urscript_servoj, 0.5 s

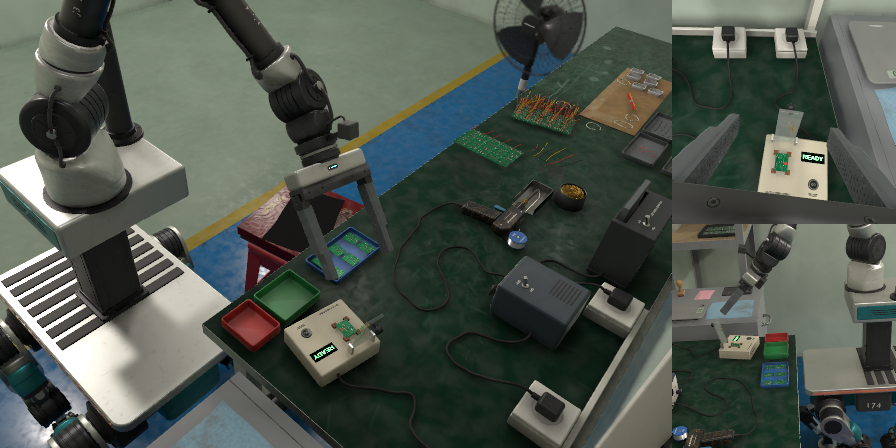R joints -41 19 -7 123 -76 29 -66, 521 187 212, 66 -15 -74, -21 -98 1, 102. Torso joints 154. Camera 880 -330 842, -46 58 -67, 75 66 6
servoj([-0.7228, 0.3266, -0.1174, 2.1477, -1.3341, 0.5113, -1.1504])
rq_move(52)
set_torso([0.154])

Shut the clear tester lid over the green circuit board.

servoj([-0.5274, 0.4500, -0.0702, 2.0167, -1.1134, 0.3869, -1.4614])
rq_move(58)
